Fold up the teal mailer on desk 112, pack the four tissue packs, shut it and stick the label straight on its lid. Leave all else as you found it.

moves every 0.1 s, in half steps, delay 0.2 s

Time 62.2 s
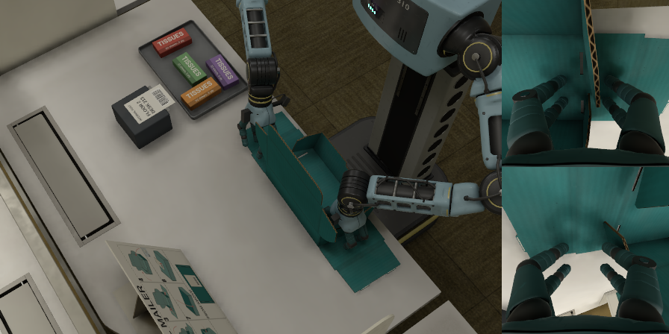C561 R501879479496592461557470424045t518469631i519531631m481531631r481469631e497821577 L551884421500600500553500415051t518534631i519466631m481465631r481535631e623807408

R554508449538504494500 Li500495502r500499500
R528510436539504501500
R506512430539504503500
R496508445528502505500 Li500495501
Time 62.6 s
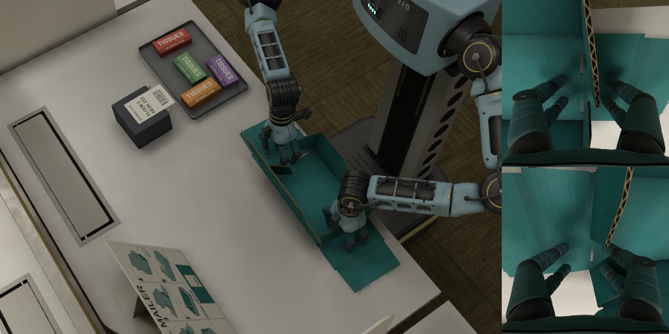C561 R513881472499598481554484417046t518469631i519531631m481530631r481469631e500824560 L551884421500600500553500415051t518534631i519466631m481465631r481535631e623807408

R495502475511500503500 Lt500499500m500499500r500498500
R498496520488500500500
R498490557473498497500m500502500
R485490571464496498500
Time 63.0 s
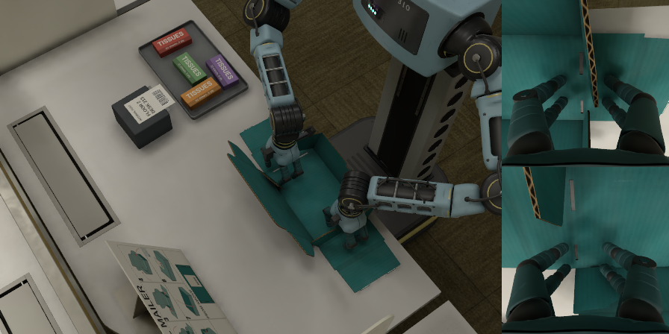C561 R513882464497600495553498416046t518469631i519531631m481530631r481469631e504822541 L552884421500600501553501415052t519533631i519466631m481464631r481534631e623807408

R468492569460496502500 Lm500501500
R452492557459494505500
R448490550462494506500m500499500 Lt500499501
R456490555468494493500
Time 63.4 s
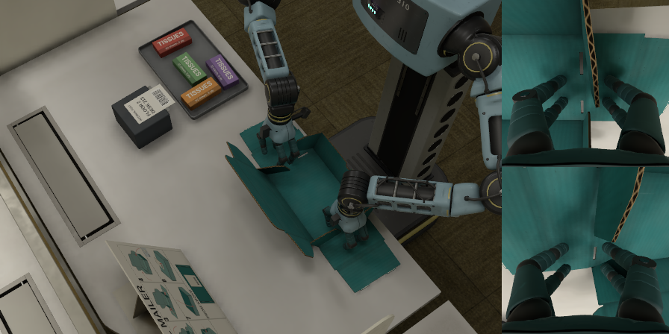C561 R510881474497596474555480419046t518469631i519531631m481532631r481469631e499824561 L551884421500600500553500415052t519534631i519466631m481465631r481535631e623807408

R469490566475496477500
R479490576479496464500 Lt500499501
R483490574481496463500
R489492553487496473500
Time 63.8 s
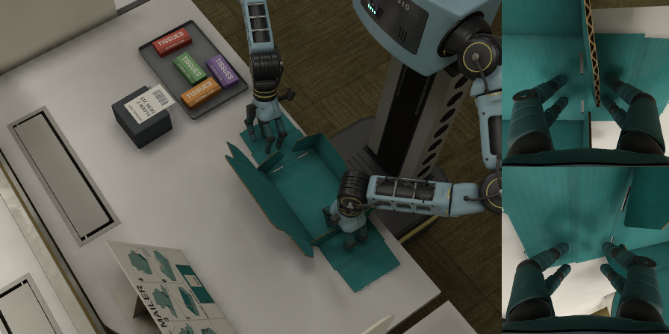C561 R503879485504590456555462426046t518469631i519531631m481531631r481469631e497820582 L551884421500600500553500415051t519534631i519466631m481465631r481534631e623807408

Lm500501500
hold
Li500494501r500501500
Lm500500501
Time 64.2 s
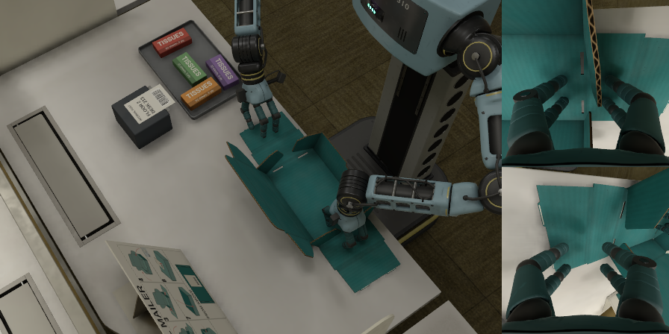C561 R501877493517585450550449430046t518469631i519531631m481531631r481469631e498813594 L551884421501600500553500415051t519535631i519467631m481466631r481533631e623807408

Li500493501
Lt500498500
R500502496
hold
Li500493501
hold
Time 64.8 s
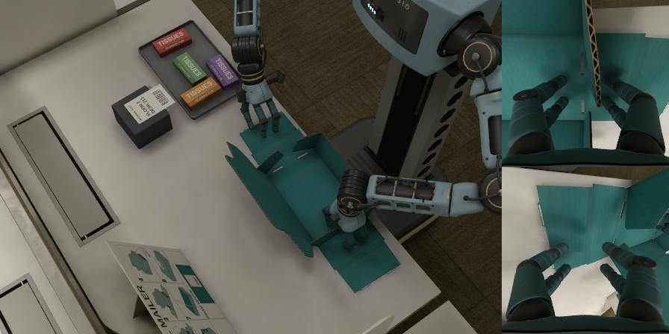C561 R501877493518585450550449430046t518469631i519531631m481531631r481469631e498813594 L551884421500600500553500415051t519534631i519467631m481466631r481534631e623807408

hold
R499502510497500495500t500511500i500488500m500488500r500511500 Li500492501
R496504521496500489500t500512500r500512500 Lm500501500
R493506532493498483500t500502500i500496500m500496500r500504500e500476528
R491506533492498482500t500510497i500484495m500484495r500516495
R492508534493498483500t500503499i500495499m500495499r500505499
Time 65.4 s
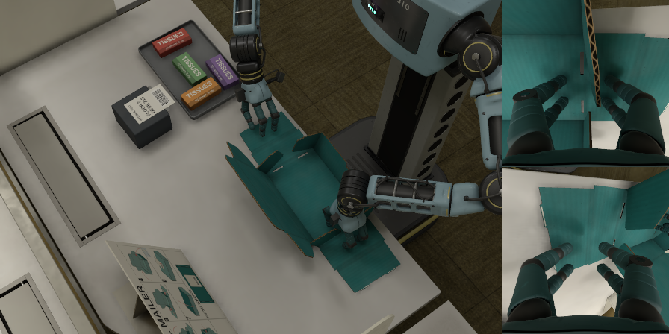C561 R501877494519584449549447431035t518475631i519526631m481526631r481474631e498812596 L551884421500600500553500415052t519534631i519467631m481466631r481534631e623807408

R494508533493498483500t500511497i500484495m500484495r500515495
R494508533493498483500t500500501i500499501m500499501r500501501 Lt500498500
R494508529493498483500t500497502i500505502m500506502r500495502 Lr500501500
R497520515i500509503m500509503r500492503 Li500491501
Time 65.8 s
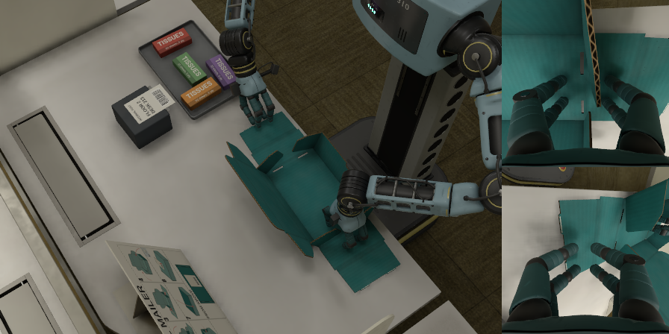C561 R500878500528579446544439434016t518483629i519515629m481515629r481485629e498809600 L551884421500600500553500415052t519534631i519467631m481466631r481534631e623807408

R503530501497498495500r500494502
R507528489i500503501
R509516483 Lr500501501
R511506482
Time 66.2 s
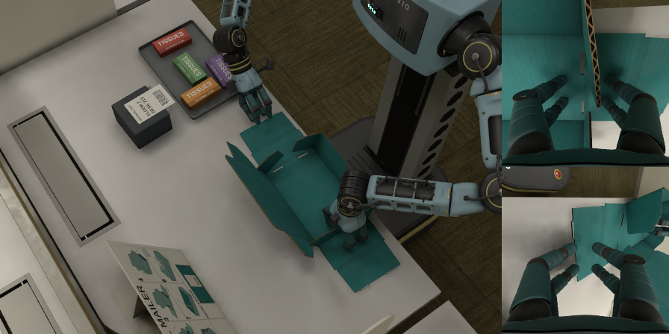C561 R500881504535574443540433437020t518481631i519518631m481518631r481482630e500809602 L551884421500600500553500415052t519534631i519467631m481466631r481534631e623807408

R511502482
R510496485t501497501r500497501 Lr500502501
R508490486 Lt500497501m500501501
R508482486r500499501
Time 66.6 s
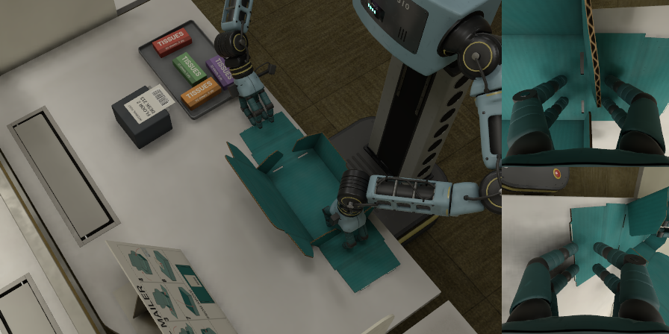C561 R501883502535574443540433437020t518483630i519519631m481519631r481483630e500811600 L551884421500600500553500415052t519534631i519467631m481466631r481534631e623807408

R508472486 Li500490501
R512456481i500499500m500499500 Li500490501r500501500
R516442472t500507498i500493498m500494498r500509497 Li500490501
R524430461t500509497i500491497m500491497r500512496 Lt499496500
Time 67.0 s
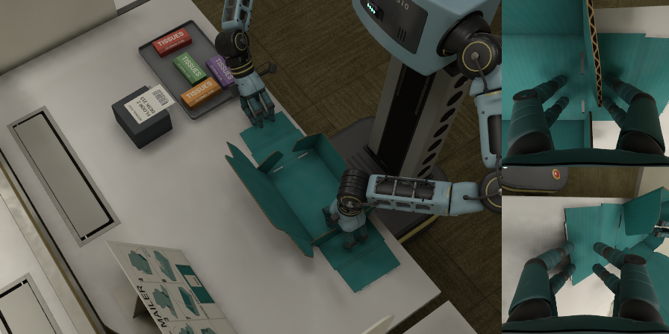C561 R501880501535575444540434437026t519476632i519519631m481519631r481476632e499810600 L551884422500600500553499415052t519535632i519467631m481466631r481534632e623807408

R531422450 Li500490501
R539422439t500508498i500495498m500495498r500511497 Lr500499499
R538424434t500498501i500507502m500507502r500497501 Li500490501
R542432432 Lt500497500
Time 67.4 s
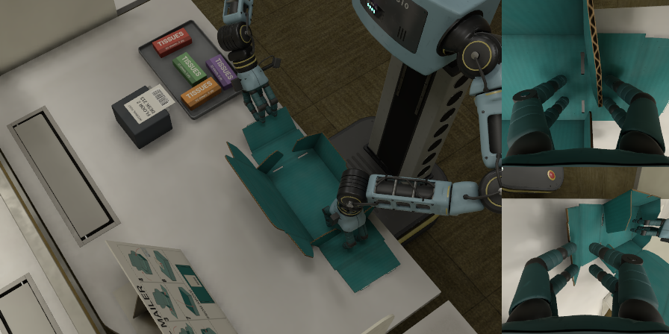C561 R504869497535575444540434437013t519483630i519512629m481512629r481484629e497807600 L551884421500600500553500415052t518534631i519466631m481466631r481535631e623807408

R537450440 Lm500502500
R524472461r500497501 Li500492501
Rr500499501 Lt500498500
Lm500503500
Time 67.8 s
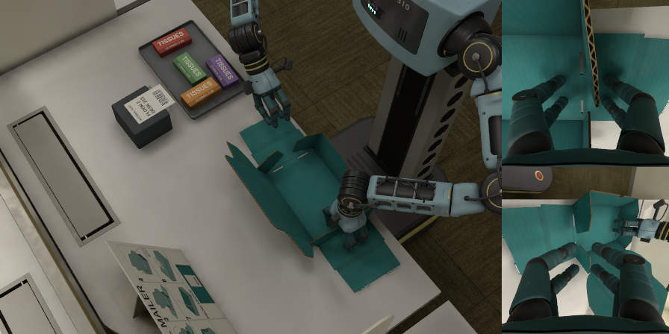C561 R511858487536575444540433437019t519482631i519516630m481517630r481483630e494810592 L551884421500600500553500415052t518533631i519465631m481465631r481534631e623807408

hold
L500500500500500500500i500493501
Lm500503500
hold
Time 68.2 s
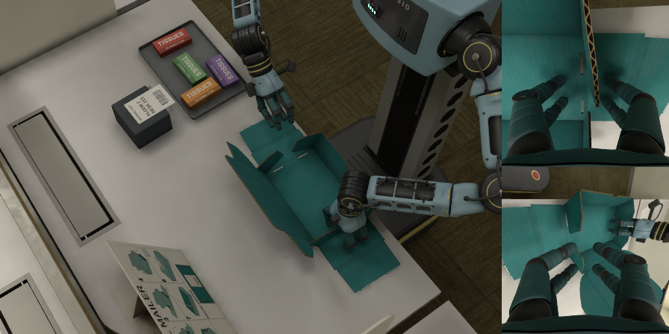C561 R513855483536574443540433437021t519481631i519518631m481518631r481481631e494810591 L551884421500600500553500415052t519534631i519465631m481465631r481534631e623807408

Lt500499500i500496500
Li500498500m500500499
R503498501 L502504503t500501500i500499500m500499500
R507494496 L502514503498500501500i500501500m500498500
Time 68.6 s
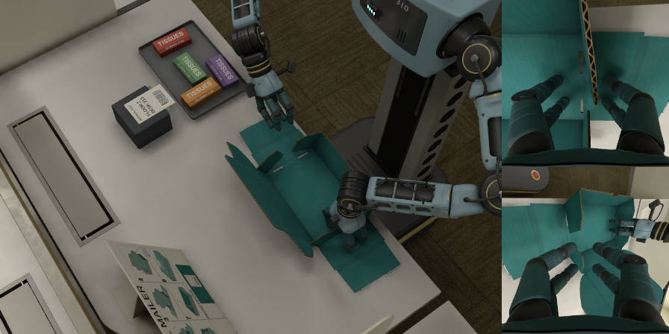C561 R512855483536574443540433437021t519481631i519518631m481518631r481481631e494810591 L551884421500600501553501415055t519532631i519461632m481468631r481534631e623807408

R514490488 L503522505i500502499
R524490470 L505524504t500501500
R522490469 L505524504498498501500t500501500i500503500
R493488508 Lr500500501
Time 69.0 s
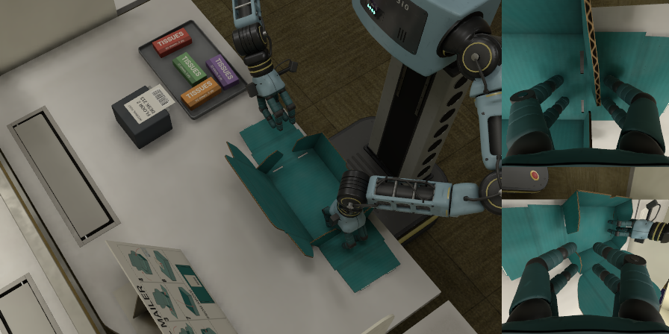C561 R514854482536574443540433437021t519481631i519518631m481518631r481481631e494811590 L551884421500600500553500415055t519533631i519462631m481467631r481534631e623807408

R462492559 Lt500500501i500503501
R442508593 Li500504501m500497501
R436530601
R438554597 L505524501500500500500i500505501
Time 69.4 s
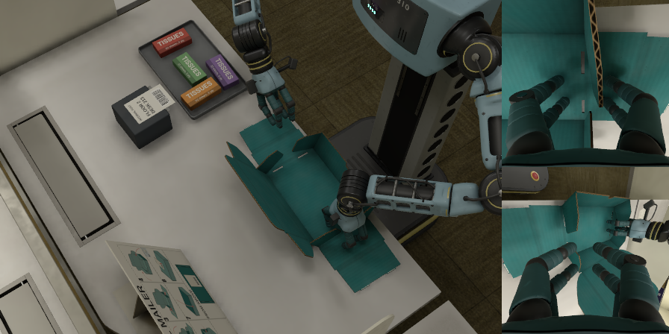C561 R513853483536574443540433437022t519481631i519518631m481518631r481481631e494810591 L551884422499600500553500415055t518534630i519463630m481468630r481534631e623807408

R444572587 L506524499t500499501m500496501
R452588573 Li500505501m500495501
R461600557 Li500506501
R475606537 Lt500499501m500494501r500499500
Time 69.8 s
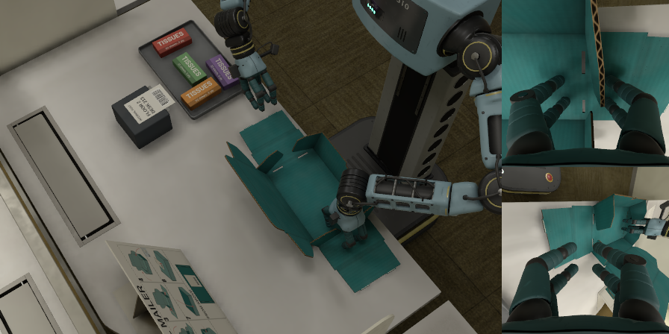C561 R501862503536574443540433438022t519481631i519518631m481519631r481481631e498802604 L551884422500600499553500415055t518535631i519463631m481468631r481535631e623808408

R487598521 Li500507501
R496564509 Lt500498501m500494501r500498500
R500530500503502501500 Li500508501m500494501
Lm500494501
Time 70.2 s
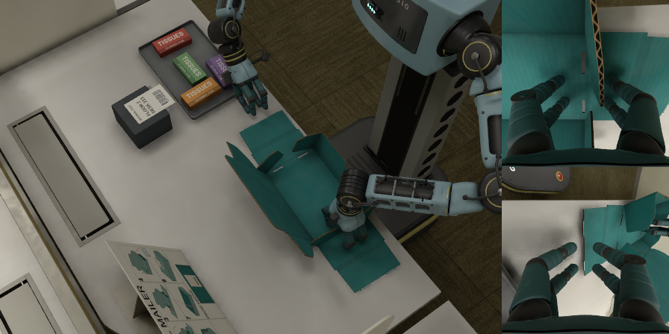C561 R497878509536574443540432438022t519481631i519518631m481519631r481481631e500805605 L551884422500600500553500415055t518535631i519463631m481468631r481535631e623807408

Li500509500
Lm500494500
Li500510500
Lt501497500m500494500
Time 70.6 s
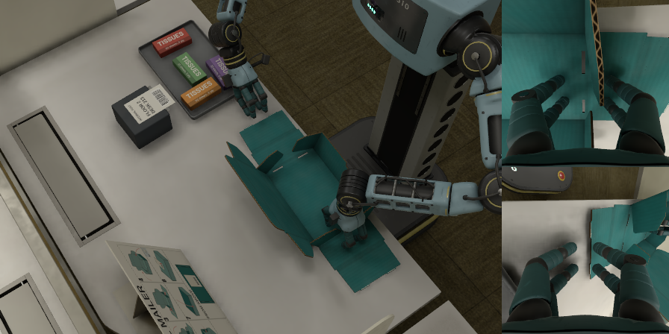C561 R497882510536574443539433437022t519481631i519518631m481519631r481481631e501807605 L551884422500600500553500415055t518535631i519464631m481467631r481534631e623807408

Li500510500
R501498495 Li500507500m500501500r500497500
Lt500494499i500509499m500509499r500492499
Lt500491499i500514498m500515498r500487498
hold
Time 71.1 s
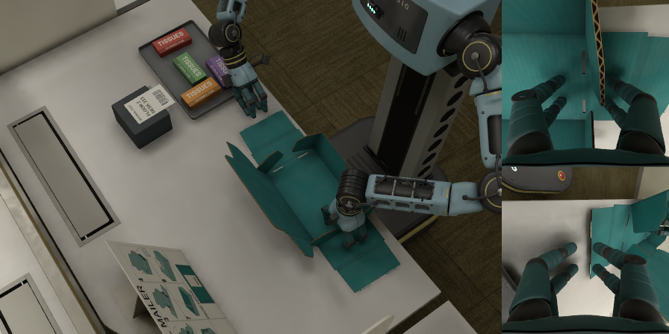C561 R497882510535574443539433437022t519481631i519518631m481519631r481481631e501807605 L551884422500600500553500415055t519535631i519464631m481462631r481534631e623808408

Li500513499m500509499r500492499
Lt500495500i500509500m500500501r500502500
R507492484 Lt500496500i500507500m500496501r500506501
R516484468 Lt500497500i500505500m500495501r500507501
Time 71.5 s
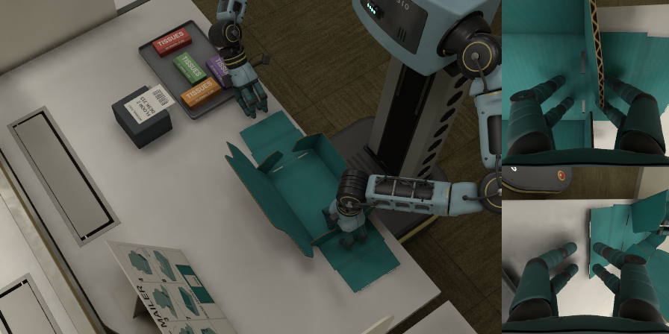C561 R497882509535574443539433437022t519481631i519518631m481519631r481481631e501807605 L551884422500600500553500415053t518534630i519465630m481475630r481523630e623808408

R519494461 Lm500494501
R517518469 Lt500498501i500504501m500493501r500505501
R513526479 Lr500505501
R512518481 Li500503501m500493501r500505501
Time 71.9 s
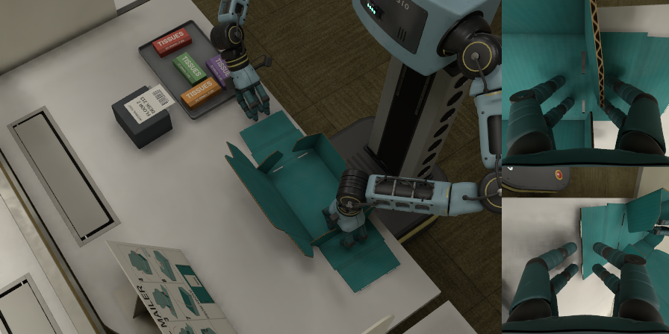C561 R498880506535574443539433437022t519481631i519518631m481519631r481481631e500808603 L551884422500600500553500415053t518534630i519465630m481475630r481526630e623808408

R511506480 Lt500499501r500505501
R513504479
R511498480t499498501r500497500
R511492482r500498501 Li500502501m500496501
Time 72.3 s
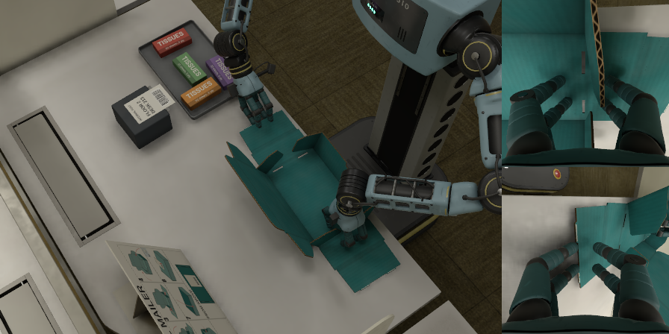C561 R500883502535574443539433437020t519482630i519518631m481519631r481483630e500811600 L551884422500600499553499415053t518534631i519465630m481472630r481529630e623808408

R510484485
R508474486t500501501
R511458482
R516446475t500505500r500505500
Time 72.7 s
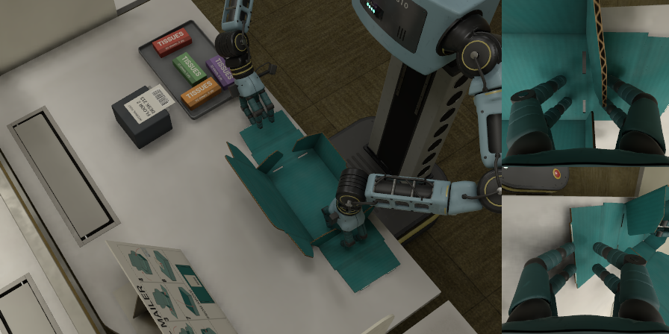C561 R501882502535575444540434436025t518477631i519518631m481519631r481477631e500811600 L551884422500600499553499415053t518535631i519466630m481471630r481530631e623808408

R521434465t500506499
R527426455t500506499r500506499
R534422446t500505499
R539420439
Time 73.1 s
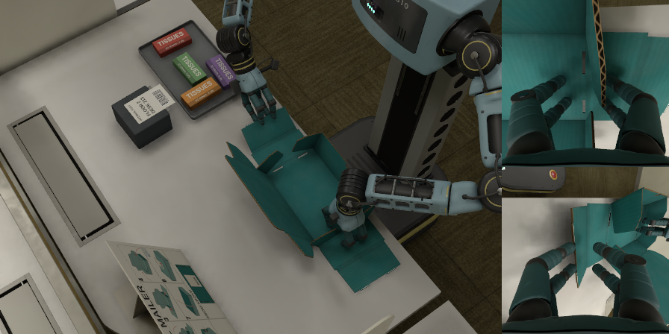C561 R503873499535575444540434436023t518479632i519518631m481519631r481479632e498808600 L551884422500600499553499415053t518535631i519465630m481471630r481530631e623808408

R542428432
R545440426t500501499
R546456428r500499500e483520438
R542472432t500500499
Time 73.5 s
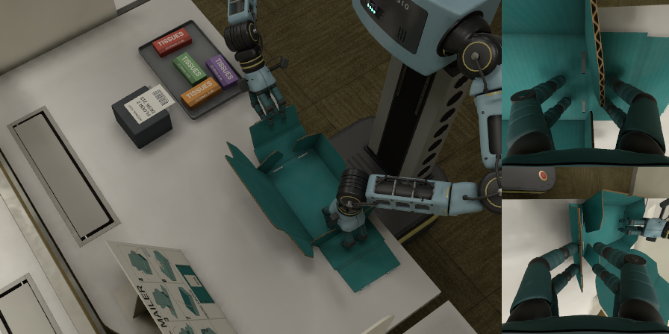C561 R509859489535575444539433437020t518483631i519518631m481519631r481482631e496809595 L551884422500600499553500415053t518534631i519465630m481470630r481530631e623808408

R516482475
R479486532t500499500r500499500
R449500580
R437520600
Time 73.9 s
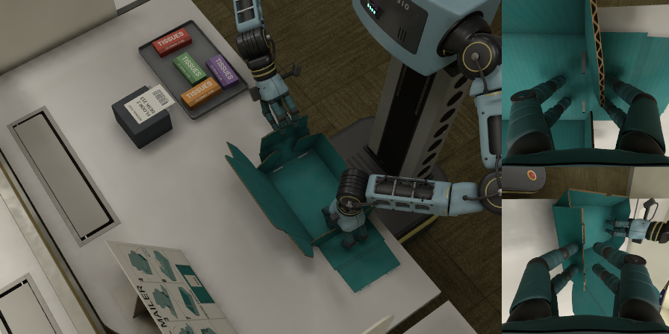C561 R515853479535575444539433437020t518482630i519518631m481519631r481481631e493812586 L551884422500600500553500415053t518534631i519465630m481470630r481530631e623808408

R436544598
R441564594
R447582581t500499501
R456596569
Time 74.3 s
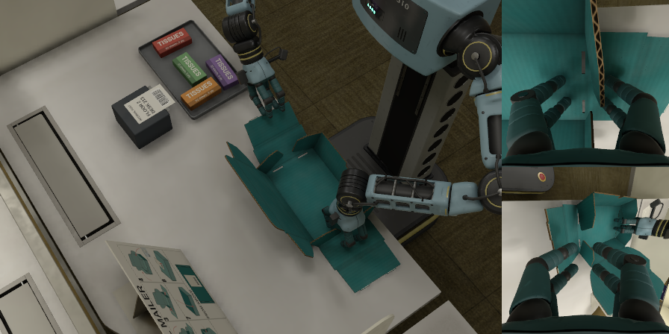C561 R506855494535574443539433437021t518482631i519518631m481519631r481481631e496804600 L551884422500600499553500415053t518534631i519465630m481470630r481530631e623808408

R468604548
R482606529
R492582514
R498546504
